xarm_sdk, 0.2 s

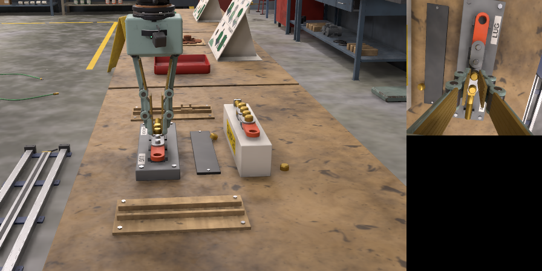R 770 73 929, 0 0 -100, -100 0 0, 18. Camera 784 -1058 1303, 8 94 -34, 100 -8 0
arm.set_servo_cartesian([770.1, 73.1, 928.5, 179.9, -0.1, -89.8])
arm.set_gripper_position(86)

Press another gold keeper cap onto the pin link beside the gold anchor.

arm.set_servo_cartesian([770.1, 73.0, 927.5, 179.9, -0.1, -89.8])
arm.set_gripper_position(40)
